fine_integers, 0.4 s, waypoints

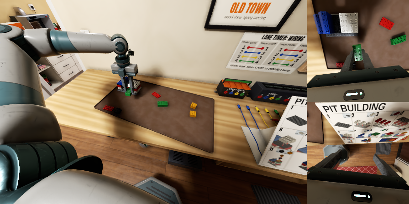R 415 -437 253, 0 0 -100, 0 -100 0, 128. L 525 362 97, -1 -1 -100, 17 -98 1, 30. Base. Head 23 46. Camera 128 32 500, 64 27 -72, 39 -92 0
41541,-43652,25294,-31406,-3,31,12800,52516,36206,9713,31217,2724,-155,3040,0,0,0,4025,7944

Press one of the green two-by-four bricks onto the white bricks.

41528,-43654,25312,-31403,-3,55,12800,62161,40783,10943,31357,1074,57,1,-2,5,3,4022,7945
